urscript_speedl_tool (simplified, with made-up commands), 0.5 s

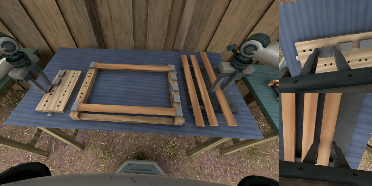R 418 522 404, 0 100 0, 100 0 -5, 37. L -497 516 409, 0 100 0, 6 0 100, 44. Base. Head 3 54. Camera 576, 0 81 59, 100 0 0

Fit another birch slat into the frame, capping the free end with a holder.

right: speedl(in_tool([-0.026, -0.218, -0.022, 0.02, -0.01, -0.79]), a=5)
right: rq_move(200)
left: speedl(in_tool([-0.051, -0.010, -0.004, 0.00, 0.00, 0.00]), a=5)
left: rq_move(187)
set_base([0.000, 0.000, 0.000])
set_head([0.00, 0.00])
